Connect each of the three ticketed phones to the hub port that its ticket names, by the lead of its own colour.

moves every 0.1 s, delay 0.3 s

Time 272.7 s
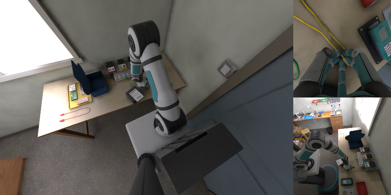C562 R497704395530591528542514410016t500484647i515495647m510513647r490513647l485495646e497554340

Rt500489500i511496500m500512497r500513497l489496500
R501500499m501511498r498512498l489497500
R501500499m502508499r498509499l490497501
Rm501506499r499507499l491497501
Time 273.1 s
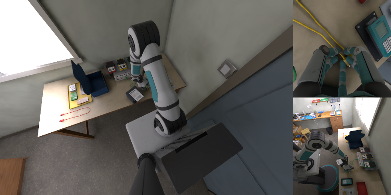C562 R497705394531591527538514409032t500474647i523492646m511521645r490521645l478493646e497554340

Ri501500500m503501501r497502501l491498502
Rm505497503r495496503l491498503
R500499499m505496503r495494503l491498503
R499499499m503496502r498496502
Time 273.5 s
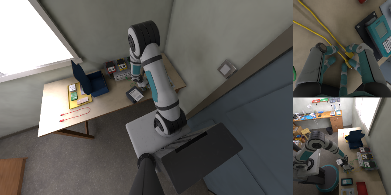C562 R497705394531591527538514409046t500470647i528491647m512529643r488530644l474491645e497554340

R498499499r497497502l492499503
R498499499r496498501
R499498499499501501500r496498501
R499497498498502503500r496499501
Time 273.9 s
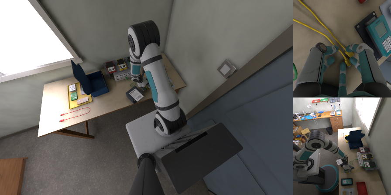C562 R497704393531591527538514409043t500470647i528491647m518525647r485525646l471490646e497554340

R500496499498503505500r499501500l496500502
R501494499497505508500r501501500
R503491500496506511500l504501499
R505489501496507513500l506501499
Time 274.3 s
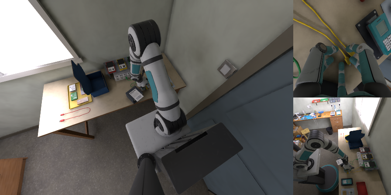C562 R496703393528593524535514407044t500470647i528491647m518524647r481523647l466489648e498552339

R507488502497507514500l506501498
R508488503497507513500
R509490503498506511500
R507494502498505507500
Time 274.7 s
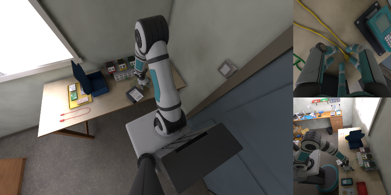C562 R496700393515597518525514404044t500470647i528491647m518524647r482524647l469490648e504549338

R503497500499502503500
hold
hold
R501499499
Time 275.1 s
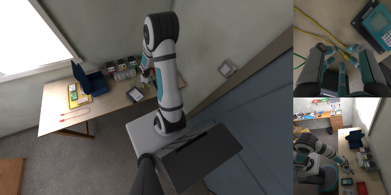C562 R499696394503599514515514402044t500470647i528491647m518524647r482524647l471491646e511546337

hold
hold
hold
R501503496501501500500t500503500i497501500m498498500r502498500l503501500
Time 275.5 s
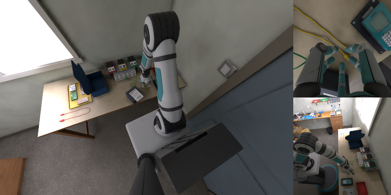C562 R499696394503599514516514402044t500470647i528491647m518524647r482524647l471491646e511546337

R501506493502501499500t500506497i493502497m495494497r506493496l507502497
R501509492503500497500t500502500i499500500m499499500r502499500l501500500
R501510495504500496500t500502499i498501499m499498499r502498499l502501499
R500511497503501497500t500507497i490503496m494491496r506491496l510503496
R500510497503501498500t500499501i501500501m501501501r499501501l499500501
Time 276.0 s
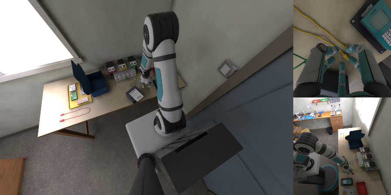C562 R499698392505599516515515402035t500474645i524492645m515521645r485520645l475492645e510546337

R500509498
R500506499
R499504500500501500500
R497503500500502500500r495506503
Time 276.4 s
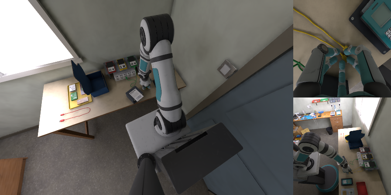C562 R499703391509598520515519403026t500478644i520493644m512517644r488516644l480493644e508549339

R495502500499503501500r494507504
R494501501499504503500r496504502
R494499501498504505500r499500500
R495500501497503505500i499500500
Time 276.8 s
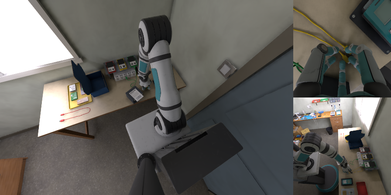C562 R497705391509597520513519403037t500473647i526492646m516522647r485521646l474492646e506550340

R496501502497502505500r501499500
R498501502498500505500
R501500502498499505500
hold
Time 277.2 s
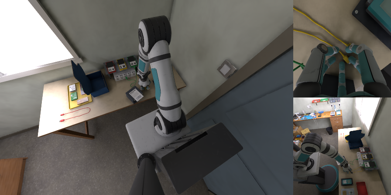C562 R495705392505599517507516402039t500473647i525492646m516522647r483522647l474492646e507551341

R502500500499500502500
Ri502499501
hold
hold
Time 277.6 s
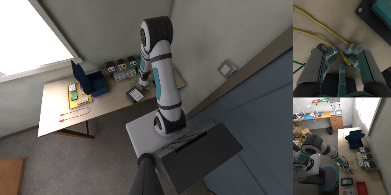C562 R494705392500599514507514401038t500473647i524492646m516522647r484522647l474492646e508551342

Ri503499502
Ri504499502
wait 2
R502501500500501500500t500502500i500500501m498498500r501498500l503501500
R503502501t500505498i495502498m496495498r504494497l506502498
Rt500512495i487505493m491487493r510487492l514505493
Rt500501500i501500501m500499500r501500500l500500501
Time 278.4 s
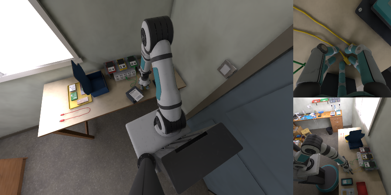C562 R495705392499599514507514401038t500473647i524492646m516522647r484522647l474492646e509551342

Rm501503502r498504503
Rm501506503r497508504l494498504
Rm501504502r498505502
Rt500499500m501504501r498505501
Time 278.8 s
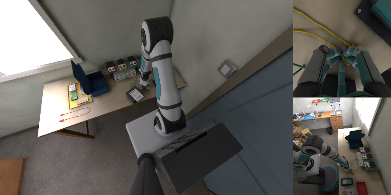C562 R495706393499599514506514401022t500481644i516495643m513515644r488514643l483495643e509551342

Rt500501500i499500500m500501501r500502501l501500500
Rt500505500i495501500m497497500r503497500l505501500
Rt500508500m495494500r505493500
Rt500505500i495502500m497496500l505502500
